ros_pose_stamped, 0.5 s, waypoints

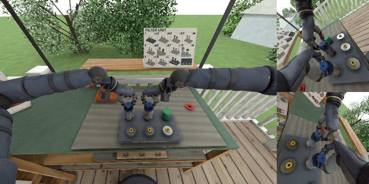R 470 -38 1021, 0 0 -100, 47 88 0, 26, tips 13 26 124, 25 67 126, 8 67 125, -10 40 59, -21 40 53. L 462 78 1020, 0 0 -100, -35 94 0, 26, tips 13 -26 124, 25 -67 125, 6 -67 125, -10 -40 59, -21 -39 53. Base. Head 3 42. Camera 135 5 1409, 74 4 -67, 5 -100 0
right_pose: {position: {x: 0.4699, y: -0.0379, z: 1.0207}, orientation: {x: -0.244, y: -0.970, z: 0.000, w: 0.001}}
right_gripper: {position: 0.0260}
right_thumb: {thumb_x: 0.0135, thumb_y: 0.0257, thumb_z: 0.1242}
right_index: {index_x: 0.0248, index_y: 0.0665, index_z: 0.1256}
right_middle: {middle_x: 0.0075, middle_y: 0.0668, middle_z: 0.1249}
right_ring: {ring_x: -0.0097, ring_y: 0.0400, ring_z: 0.0593}
right_little: {little_x: -0.0213, little_y: 0.0401, little_z: 0.0532}
left_pose: {position: {x: 0.4620, y: 0.0780, z: 1.0197}, orientation: {x: 0.180, y: -0.984, z: -0.002, w: 0.001}}
left_gripper: {position: 0.0257}
left_thumb: {thumb_x: 0.0131, thumb_y: -0.0265, thumb_z: 0.1240}
left_index: {index_x: 0.0250, index_y: -0.0672, index_z: 0.1252}
left_middle: {middle_x: 0.0055, middle_y: -0.0671, middle_z: 0.1245}
left_ring: {ring_x: -0.0095, ring_y: -0.0402, ring_z: 0.0589}
left_little: {little_x: -0.0210, little_y: -0.0395, little_z: 0.0535}
base: {forward: 0.0000, left: 0.0000, turn_left: 0.000}
head: {pan: 0.051, tilt: 0.732}

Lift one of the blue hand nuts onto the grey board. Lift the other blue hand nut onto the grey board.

right_pose: {position: {x: 0.4696, y: -0.0386, z: 1.0209}, orientation: {x: 0.151, y: -0.989, z: 0.001, w: 0.001}}
right_gripper: {position: 0.0110}
right_thumb: {thumb_x: 0.0199, thumb_y: 0.0614, thumb_z: 0.1093}
right_index: {index_x: 0.0215, index_y: 0.0464, index_z: 0.1186}
right_middle: {middle_x: 0.0056, middle_y: 0.0495, middle_z: 0.1179}
right_ring: {ring_x: -0.0098, ring_y: 0.0410, ring_z: 0.0573}
right_little: {little_x: -0.0215, little_y: 0.0419, little_z: 0.0510}
left_pose: {position: {x: 0.4601, y: 0.0759, z: 1.0217}, orientation: {x: 0.529, y: -0.848, z: -0.001, w: 0.002}}
left_gripper: {position: 0.0114}
left_thumb: {thumb_x: 0.0230, thumb_y: -0.0714, thumb_z: 0.1000}
left_index: {index_x: 0.0207, index_y: -0.0430, index_z: 0.1161}
left_middle: {middle_x: 0.0051, middle_y: -0.0459, middle_z: 0.1151}
left_ring: {ring_x: -0.0104, ring_y: -0.0403, ring_z: 0.0572}
left_little: {little_x: -0.0209, little_y: -0.0402, little_z: 0.0526}
base: {forward: -0.0001, left: 0.0000, turn_left: -0.001}
